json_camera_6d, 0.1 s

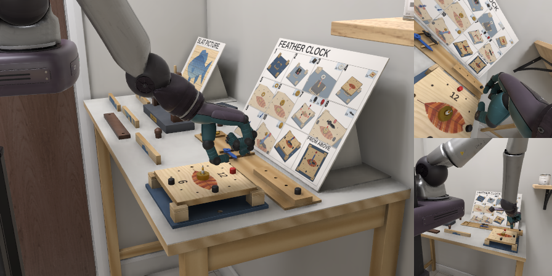R 56 44 859, 29 93 21, 89 -35 28, 11, tips 17 28 106, 17 65 108, 7 44 74, -10 40 66, -21 39 60. Base. Camera 410, -2 -95 -32
{"arm": {"position": [0.056, 0.044, 0.859], "rotation": [-0.337, -0.108, 0.935, 0.894, -0.348, 0.282], "gripper": 0.011, "thumb": [0.017, 0.028, 0.106], "index": [0.017, 0.065, 0.108], "middle": [0.007, 0.044, 0.074], "ring": [-0.010, 0.040, 0.066], "little": [-0.021, 0.039, 0.060]}, "base": [0.000, 0.000, 0.000]}

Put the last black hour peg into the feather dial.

{"arm": {"position": [0.115, 0.049, 0.859], "rotation": [-0.346, -0.134, 0.929, 0.903, -0.315, 0.291], "gripper": 0.012, "thumb": [0.017, 0.028, 0.106], "index": [0.017, 0.065, 0.108], "middle": [0.007, 0.044, 0.074], "ring": [-0.010, 0.040, 0.066], "little": [-0.021, 0.039, 0.060]}, "base": [0.000, 0.000, 0.000]}
